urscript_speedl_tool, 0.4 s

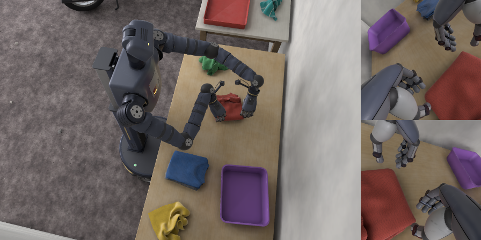R 193 1521 804, -1 99 13, 66 10 -75, 30, tips 15 24 124, 21 69 125, 4 69 125, -12 70 122, -28 72 109. L 341 1520 826, -6 99 12, 24 -11 96, 30, tips 15 -25 124, 21 -69 125, 4 -69 125, -12 -70 122, -28 -72 109. Base. Camera 2382, -2 89 45, 100 2 0

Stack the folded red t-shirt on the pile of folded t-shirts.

speedl(in_tool([0.003, 0.012, 0.028, 0.04, 0.10, 0.46]), a=5) # right
rq_move(176) # right
set_thumb([0.000, 0.000, 0.000]) # right
set_index([0.000, 0.000, 0.000]) # right
set_middle([0.000, 0.000, 0.000]) # right
set_ring([0.000, 0.000, 0.000]) # right
set_little([0.000, 0.000, 0.000]) # right
speedl(in_tool([-0.008, -0.032, 0.022, -0.07, 0.03, 0.00]), a=5) # left
rq_move(176) # left
set_thumb([0.000, 0.000, 0.000]) # left
set_index([0.000, 0.000, 0.000]) # left
set_middle([0.000, 0.000, 0.000]) # left
set_ring([0.000, 0.000, 0.000]) # left
set_little([0.000, 0.000, 0.000]) # left
set_base([0.000, 0.000, 0.000])
